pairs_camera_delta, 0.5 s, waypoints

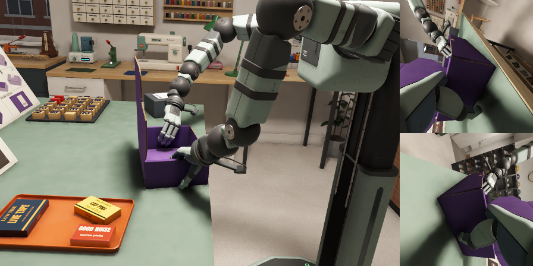R -110 28 1083, -43 90 9, 23 21 -95, 7, tips 11 32 103, 17 50 104, 3 51 105, -11 53 102. L -52 117 861, -47 82 32, 29 49 -82, 36, tips 13 -15 105, 18 -64 106, 4 -63 105, -11 -64 102. Base. Camera 442, 5 -93 -36

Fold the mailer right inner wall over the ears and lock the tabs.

R: position x=+0 y=+13 z=+3 rotation rx=+0.7 ry=+0.1 rz=+0.1 grip=+14 thumb thumb_x=+1 thumb_y=-10 thumb_z=+0 index index_x=+0 index_y=+10 index_z=+1 middle middle_x=+0 middle_y=+9 middle_z=+0 ring ring_x=+0 ring_y=+9 ring_z=+0 | L: position x=+1 y=+10 z=+1 rotation rx=-1.1 ry=-0.2 rz=+0.4 grip=+1 thumb thumb_x=+0 thumb_y=+0 thumb_z=+0 index index_x=+0 index_y=+0 index_z=+0 middle middle_x=+0 middle_y=+0 middle_z=+0 ring ring_x=+0 ring_y=-1 ring_z=-1 | base forward=+0 left=+0 turn_left=+0.0
